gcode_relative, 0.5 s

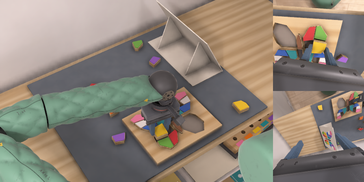R 666 -391 430, 0 0 -100, 0 100 0, 110. L 560 -20 62, 0 0 -100, 7 100 0, 40. Camera -71 392 1092, 59 -31 -75, -46 -89 0

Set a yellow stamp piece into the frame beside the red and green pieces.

T1 G91 G1 X0.1 Y0.2 Z0.0
T2 G91 G1 X-1.0 Y-1.0 Z-8.3 A0.5 B-0.2 C-0.5 S36.6
